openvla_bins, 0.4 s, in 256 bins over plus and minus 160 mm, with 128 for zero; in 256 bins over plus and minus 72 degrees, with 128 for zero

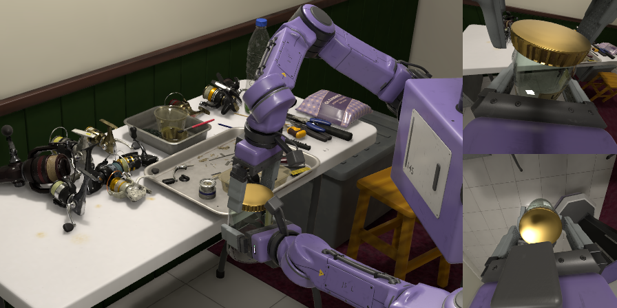R 39 76 1479, -14 84 53, 61 -35 71, 94. L 33 143 1520, -48 -20 85, 87 -19 45, 88. Camera 998, 4 -88 -47

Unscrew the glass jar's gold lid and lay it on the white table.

128 127 128 133 199 169 255 128 128 128 128 128 128 211
